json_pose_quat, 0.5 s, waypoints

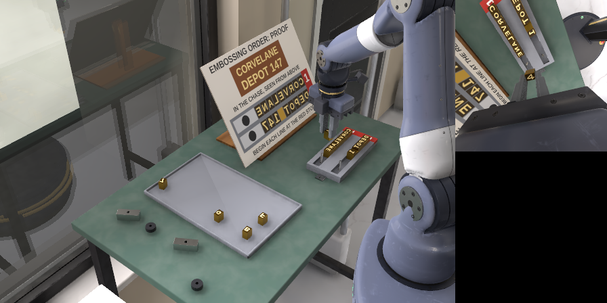R 299 -332 130, -2 -7 -100, -83 56 -2, 19. Base. Camera 212 780 874, 25 -76 -60, -95 -30 -2
{"arm": {"position": [0.299, -0.332, 0.130], "rotation": [0.027, 0.468, -0.883, 0.024], "gripper": 0.019}, "base": [0.000, 0.000, 0.000]}

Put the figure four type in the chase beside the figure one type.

{"arm": {"position": [0.241, -0.367, 0.056], "rotation": [0.029, 0.564, -0.825, 0.021], "gripper": 0.015}}
